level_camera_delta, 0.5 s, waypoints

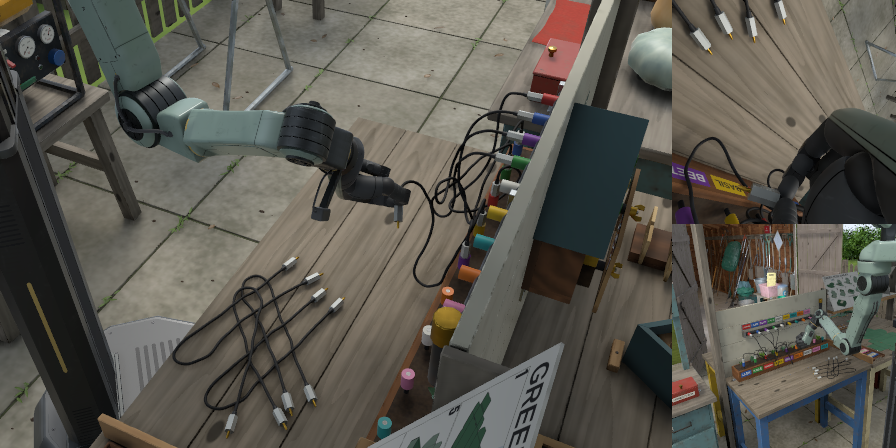R 112 776 901, 89 46 6, -37 62 69, 0, tips 22 45 128, 25 62 130, 8 54 75, -13 52 67. Base. Camera 980, 0 68 74, 100 0 0

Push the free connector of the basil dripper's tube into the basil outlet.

R531465461465438469500t505527482i506474480m500499501r500500500 B500500500
